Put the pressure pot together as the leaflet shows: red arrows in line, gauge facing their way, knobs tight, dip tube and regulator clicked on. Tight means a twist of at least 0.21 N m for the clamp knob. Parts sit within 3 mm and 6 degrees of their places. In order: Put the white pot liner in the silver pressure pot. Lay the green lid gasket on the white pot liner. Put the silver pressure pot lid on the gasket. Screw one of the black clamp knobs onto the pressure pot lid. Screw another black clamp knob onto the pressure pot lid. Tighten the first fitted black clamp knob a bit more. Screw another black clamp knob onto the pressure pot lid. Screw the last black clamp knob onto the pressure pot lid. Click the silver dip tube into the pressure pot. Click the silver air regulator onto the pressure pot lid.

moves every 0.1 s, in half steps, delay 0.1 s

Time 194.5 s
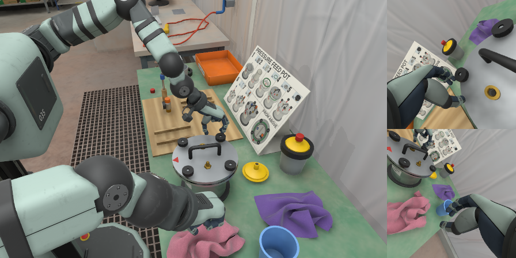C540 R500617317500600500584500555022t513522605i520556605m505556605r492534556e427549263 L512639413500600501401500486038t512486605i520435606m505436605r491466555e451547450

L502498476
L507498450
L508500434
L508500431i501505499
L523500460i501506499
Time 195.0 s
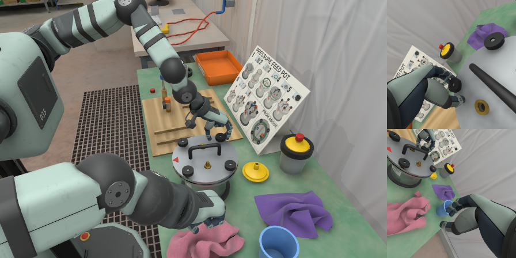C540 R501617318500600500584500555022t513522605i520556605m505556605r492534556e427549263 L515639404500600501401500486042t512486605i520433606m504431606r491466555e453548442

L540498507i500502500
L528498559
L498500590i500499500
L462500572e486488564
L446500531t494493499
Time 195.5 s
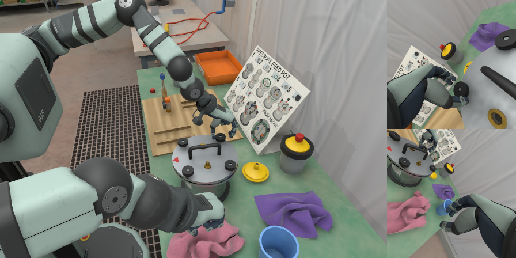C540 R500617317500600500584500555022t513522605i520556605m505556605r492534556e427548263 L519639412500600501401500486042t515490605i520436605m505436605r491466555e453550444

L462498476t499498500
L493496445
L506498432
L508500428i501504500
L524500462i500506500
